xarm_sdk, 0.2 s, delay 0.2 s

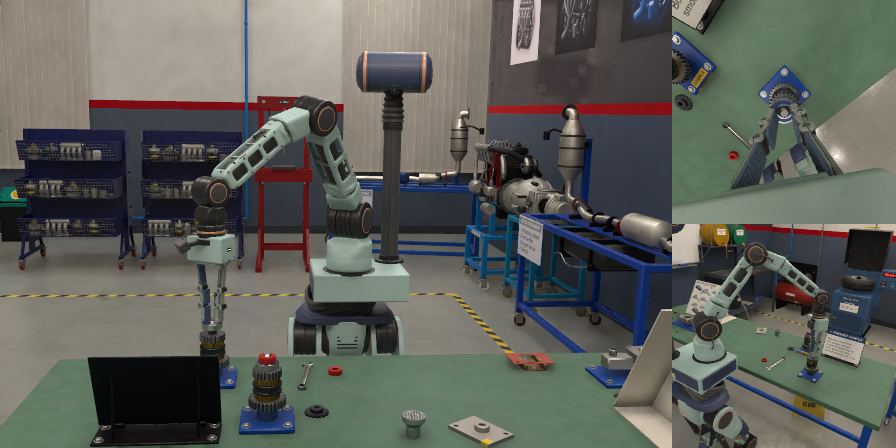R 401 -358 166, 0 0 -100, -50 -87 0, 23. Base. Camera 1978 -226 628, -98 9 -16, 9 100 2
arm.set_servo_cartesian([401.1, -358.4, 166.1, -179.7, -0.1, -30.1])
arm.set_gripper_position(142)
base.move(0.0, 0.0, 0.0)

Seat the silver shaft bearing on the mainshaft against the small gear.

arm.set_servo_cartesian([400.9, -358.4, 144.6, -179.7, -0.1, -30.1])
base.move(0.0, -0.2, 0.0)
